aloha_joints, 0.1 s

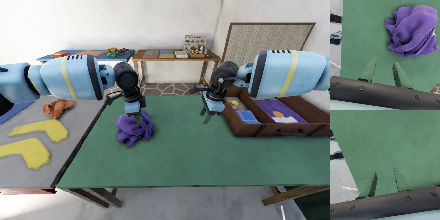R joints 135 35 -118 97 -72 69 -35, 523 -177 1022, 6 8 -100, 100 0 6, 40. L joints 126 29 -105 95 101 -77 -21, 520 116 1019, 6 -6 -100, 99 10 6, 40. Torso joints 455. Base. Head 0 41. Camera 168 1 1379, 75 0 -66, 0 -100 0
[2.191, 0.503, -1.827, 1.653, 1.759, -1.349, -0.362, 0.36, 2.356, 0.612, -2.058, 1.695, -1.252, 1.212, -0.618, 0.36, 0.455, 0.000, 0.000, 0.000, 0.000, 0.721]

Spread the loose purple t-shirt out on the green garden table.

[2.191, 0.500, -1.827, 1.651, 1.759, -1.350, -0.361, 0.36, 2.355, 0.614, -2.058, 1.695, -1.251, 1.212, -0.620, 0.36, 0.455, -0.002, 0.005, 0.000, -0.001, 0.721]
